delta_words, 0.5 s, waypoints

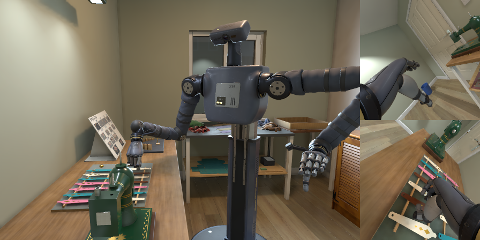R -207 417 1092, 0 100 2, 5 2 -100, 17, tips 17 25 106, 17 69 107, 6 44 74, -10 40 66, -21 39 60. L 394 306 690, -43 70 -57, 42 72 56, 96, tips 15 12 123, 21 -106 124, 4 -106 125, -13 -107 122, -28 -104 102. Base. Camera 459, 0 16 99, 100 1 0

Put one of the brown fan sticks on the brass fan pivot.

R right 1 down 30 tipaway 0 open 1t500499500i499500500m500500500r500500499l500500500 L right 0 B500500500
